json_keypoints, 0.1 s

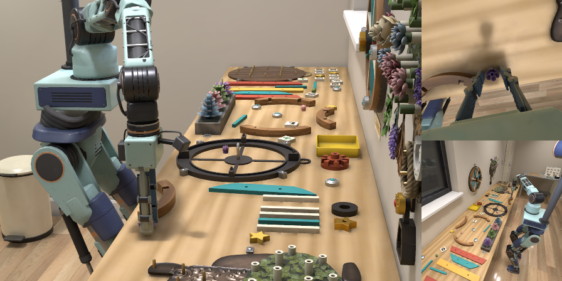R 324 -608 829, 0 1 -100, 5 -100 -1, 44. Base. Camera 647 -1826 1368, -15 95 -29, 99 15 -3
{"arm": {"points": [323.8, -609.1, 948.9, 322.5, -576.4, 829.1, 326.0, -640.5, 828.8]}, "base": [0.0, 0.0, 0.000]}

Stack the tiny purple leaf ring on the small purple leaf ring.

{"arm": {"points": [323.8, -609.0, 948.7, 322.9, -582.8, 828.8, 325.7, -634.0, 828.6]}}
